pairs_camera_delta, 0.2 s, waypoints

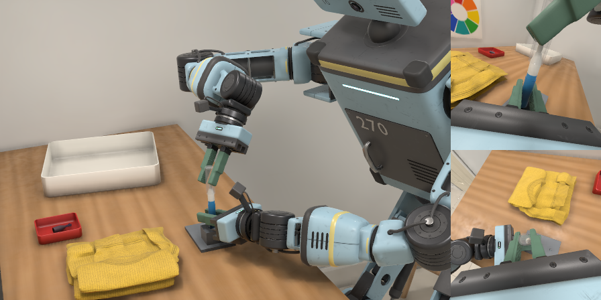R -36 61 1562, -34 92 -17, -77 -17 62, 18. L -42 145 1611, -70 -7 71, 70 -28 66, 14. Base. Camera 739, -6 -94 -34

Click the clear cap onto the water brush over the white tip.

R: position x=+1 y=+20 z=+8 rotation rx=+0.1 ry=+0.0 rz=+0.0 grip=-18 | L: position x=+0 y=+0 z=+0 rotation rx=+0.0 ry=-0.1 rz=+0.0 grip=-14 | base forward=+0 left=+0 turn_left=+0.0
